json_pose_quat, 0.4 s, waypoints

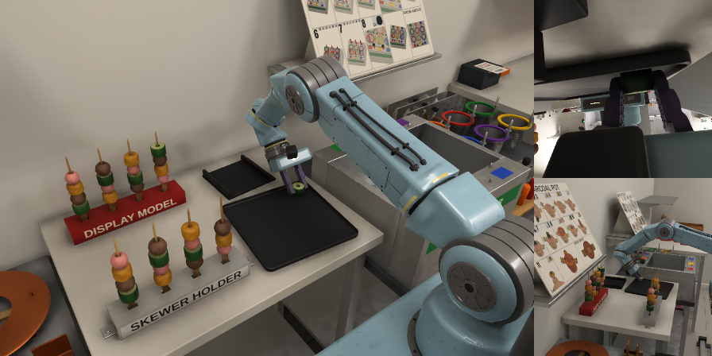R 590 -81 22, -64 1 -77, 0 -100 0, 30. Base. Camera -94 481 669, 67 -47 -57, -57 -82 0
{"arm": {"position": [0.590, -0.081, 0.022], "rotation": [0.003, -0.940, 0.001, 0.342], "gripper": 0.030}, "base": [0.000, 0.000, 0.000]}

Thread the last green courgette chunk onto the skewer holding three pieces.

{"arm": {"position": [0.583, -0.066, 0.072], "rotation": [0.003, -0.940, 0.000, 0.342], "gripper": 0.026}}
